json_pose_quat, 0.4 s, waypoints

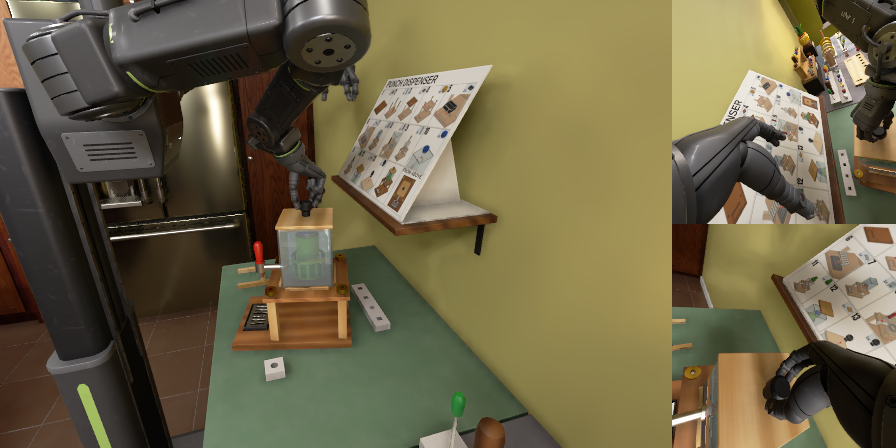R 375 -25 327, -7 -4 -100, 88 47 -8, 28, tips 14 19 104, 20 59 105, 5 60 105, -9 36 47, -18 35 43. L 494 101 553, 0 0 -100, -50 87 0, 79, tips 12 7 104, 20 -86 105, 6 -85 105, -8 -33 55, -18 -33 50. Base. Camera 243 -731 549, 26 90 -36, 96 -29 -2
{"right": {"position": [0.375, -0.025, 0.327], "rotation": [0.019, -0.513, -0.858, 0.035], "gripper": 0.028, "thumb": [0.014, 0.019, 0.104], "index": [0.020, 0.059, 0.105], "middle": [0.005, 0.060, 0.105], "ring": [-0.009, 0.036, 0.047], "little": [-0.018, 0.035, 0.043]}, "left": {"position": [0.494, 0.101, 0.553], "rotation": [0.000, 0.259, -0.966, -0.001], "gripper": 0.079, "thumb": [0.012, 0.007, 0.104], "index": [0.020, -0.086, 0.105], "middle": [0.006, -0.085, 0.105], "ring": [-0.008, -0.033, 0.055], "little": [-0.018, -0.033, 0.050]}, "base": [0.000, 0.000, 0.000]}

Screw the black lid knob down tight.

{"right": {"position": [0.375, -0.027, 0.341], "rotation": [0.013, -0.343, -0.938, 0.039], "gripper": 0.038, "thumb": [0.013, 0.013, 0.104], "index": [0.020, 0.066, 0.105], "middle": [0.005, 0.066, 0.105], "ring": [-0.009, 0.036, 0.048], "little": [-0.018, 0.035, 0.044]}, "left": {"position": [0.494, 0.100, 0.553], "gripper": 0.080, "thumb": [0.012, 0.006, 0.105], "index": [0.020, -0.085, 0.106], "middle": [0.005, -0.085, 0.105], "little": [-0.017, -0.033, 0.049]}}
